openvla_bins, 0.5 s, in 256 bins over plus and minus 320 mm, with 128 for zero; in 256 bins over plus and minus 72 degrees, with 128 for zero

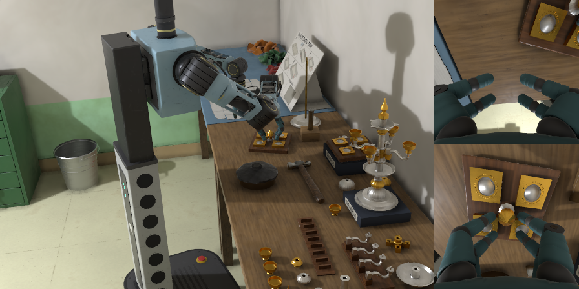R 213 -37 2097, 6 89 45, 99 -2 -11, 34, tips 18 -25 131, 19 25 131, -19 24 131, -19 -24 131. L 95 -115 2211, 6 89 44, -1 44 -90, 34, tips 19 25 110, 19 -25 109, -19 -25 110, -19 25 110. Base. Camera 967, -6 -89 -45

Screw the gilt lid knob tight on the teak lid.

134 126 132 121 34 81 77 128 128 128 128 128 128 128 128 128 128 128 128 128 128 128 128 128 128 78 128 128 128 128 128 128 128 128 128 128 128 128 128 128 128
